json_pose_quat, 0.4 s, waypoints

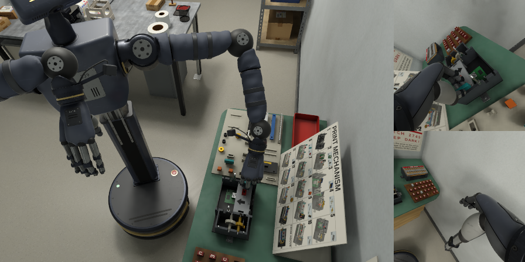R 430 69 478, 0 0 -100, 100 0 0, 96, tips 15 -12 123, 21 106 124, 4 106 125, -13 107 122, -28 104 102. L 422 488 77, 8 -2 -100, -85 52 -8, 3, tips 16 -38 124, 26 -56 126, 5 -55 125, -10 -43 56, -22 -42 51. Base. Camera 861 269 1020, -61 8 -79, 22 97 -8
{"right": {"position": [0.430, 0.069, 0.478], "rotation": [0.000, -0.707, -0.707, -0.002], "gripper": 0.096, "thumb": [0.015, -0.012, 0.123], "index": [0.021, 0.106, 0.124], "middle": [0.004, 0.106, 0.125], "ring": [-0.013, 0.107, 0.122], "little": [-0.028, 0.104, 0.102]}, "left": {"position": [0.422, 0.488, 0.077], "rotation": [0.030, -0.487, 0.872, -0.029], "gripper": 0.003, "thumb": [0.016, -0.038, 0.124], "index": [0.026, -0.056, 0.126], "middle": [0.005, -0.055, 0.125], "ring": [-0.010, -0.043, 0.056], "little": [-0.022, -0.042, 0.051]}, "base": [0.000, 0.000, 0.000]}

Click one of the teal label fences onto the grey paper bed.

{"right": {"position": [0.434, 0.073, 0.476], "rotation": [0.000, -0.707, -0.707, 0.000]}, "left": {"position": [0.421, 0.488, 0.077], "rotation": [0.024, -0.483, 0.875, -0.029], "gripper": 0.000, "thumb": [0.021, -0.075, 0.103], "index": [0.020, -0.037, 0.117], "middle": [0.005, -0.037, 0.115]}}
